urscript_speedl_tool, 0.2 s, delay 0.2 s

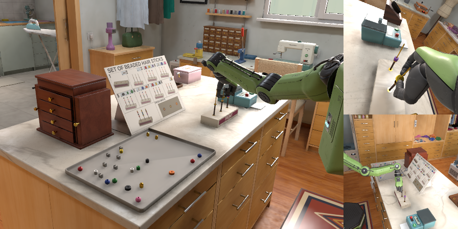R 264 441 1386, -9 99 14, 84 0 55, 5, tips 18 32 107, 18 60 108, 7 44 67, -10 42 60. Base. Camera 551, 1 36 93, 100 -4 0

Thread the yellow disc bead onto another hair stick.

speedl(in_tool([0.000, -0.003, -0.001, 0.00, 0.00, 0.00]), a=5)
rq_move(251)
set_thumb([0.000, 0.000, 0.000])
set_index([0.000, 0.000, 0.000])
set_middle([0.000, 0.000, 0.000])
set_ring([0.000, 0.000, 0.000])
set_base([0.000, 0.000, 0.00])
